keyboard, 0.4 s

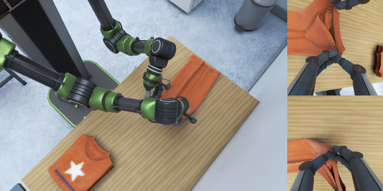R 151 949 247, 12 99 -10, -64 0 -77, 0, tips 0 -11 144, 12 1 147, -12 2 145. L 51 948 341, 8 93 -36, -67 -22 -71, 0, tips 0 3 145, 12 -3 147, -12 -8 146. Base. Camera 1102, 0 94 35, 100 -1 0

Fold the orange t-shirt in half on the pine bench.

R> d9 r14 w12 k1 e1 l1 L> d9 r14 w12 k2 q1
